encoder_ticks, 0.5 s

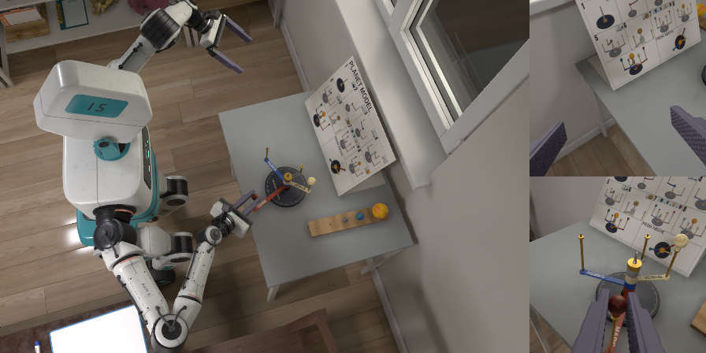R joints 106 67 -125 137 24 -27 -111, 457 -107 182, 61 59 -53, 68 -73 -3, 21. L joints 143 -2 126 118 -86 -69 54, 482 401 266, 69 -27 -68, -33 -94 4, 128. Torso joints 287. Base. Camera 387 -583 1646, 7 35 -93, 99 -14 3
3255,2806,621,3606,2318,1743,781,21,3676,2025,3486,3396,1067,1265,2663,128,287,0,0,2048

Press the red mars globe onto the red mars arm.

3209,2799,636,3594,2272,1743,803,0,3674,2025,3487,3394,1067,1265,2664,128,287,0,0,2048
